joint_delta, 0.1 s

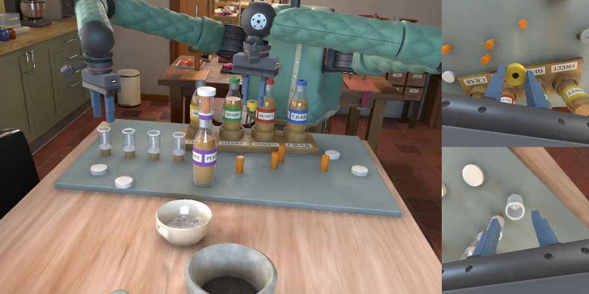R joints 115 48 -113 92 -74 85 -120, 842 -328 1059, -1 1 -100, -34 -94 0, 51. L joints 105 35 -89 108 -76 96 -106, 706 52 1123, 1 1 -100, 0 -100 -1, 31. Torso joints 610. Base. Camera 1735 361 1449, -86 -33 -40, -38 93 4

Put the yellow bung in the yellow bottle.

R494501498500493492499500 L518455510494524502543490
